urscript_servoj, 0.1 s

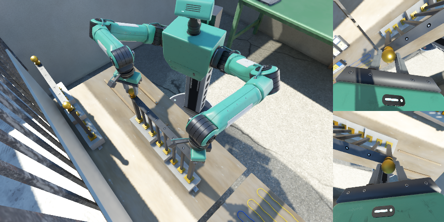R joints 120 19 -90 81 -63 103 -127, 575 -44 404, 0 0 -100, 22 -98 0, 35. L joints 132 33 -126 60 -56 98 138, 693 359 404, 0 0 -100, -87 -50 0, 35. Torso joints 590. Base. Camera 961 432 1121, -44 -32 -84, -55 84 -3
servoj([2.0909, 0.3372, -1.5722, 1.4216, -1.1037, 1.7986, -2.2223]) # right
rq_move(174) # right
servoj([2.2952, 0.5773, -2.2073, 1.0387, -0.9734, 1.7178, 2.4024]) # left
rq_move(174) # left
set_torso([0.590])
set_base([0.000, 0.000, 0.0000])

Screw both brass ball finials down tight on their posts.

servoj([2.1386, 0.3359, -1.6474, 1.4242, -1.0561, 1.7521, -1.7572]) # right
rq_move(197) # right
servoj([2.2716, 0.5892, -2.1530, 1.0397, -1.0116, 1.7377, 1.9205]) # left
rq_move(197) # left
set_base([0.000, 0.000, 0.0001])
